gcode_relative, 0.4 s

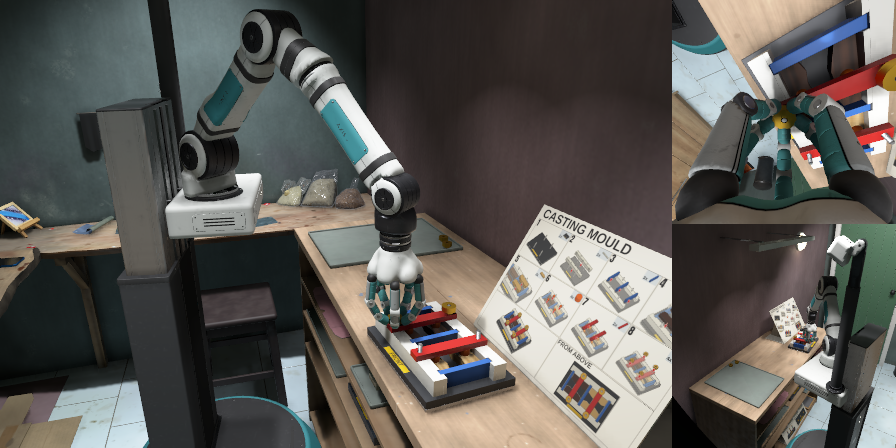R 456 -373 84, 0 0 -100, 43 -90 0, 23, tips 0 -19 146, 18 -6 146, 13 15 146, -11 16 146, -18 -5 146. Base. Camera 295 -1234 584, 6 94 -33, 100 -7 -3

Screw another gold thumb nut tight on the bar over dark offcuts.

G91 G1 X0.2 Y0.4 Z-0.2 A0.0 B-0.1 C-27.1 S8.0
M100 (thumb) 0.0 -6.7 4.9
M100 (index) 8.6 -1.2 8.7
M100 (middle) 2.5 8.6 7.6
M100 (ring) -6.0 7.4 8.5
M100 (little) -7.5 -6.7 8.6
